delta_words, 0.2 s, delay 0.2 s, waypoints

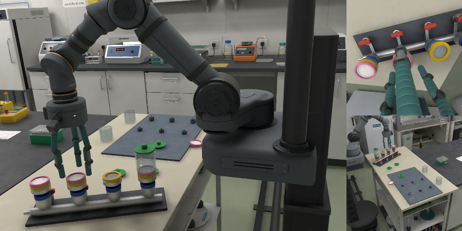R -297 419 851, -1 100 0, 81 0 59, 66. Base. Camera 564, -2 31 95, 100 6 0

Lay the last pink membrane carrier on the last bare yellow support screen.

R right 50 up 8 away 65 cw 5 tipleft 1 B500500500
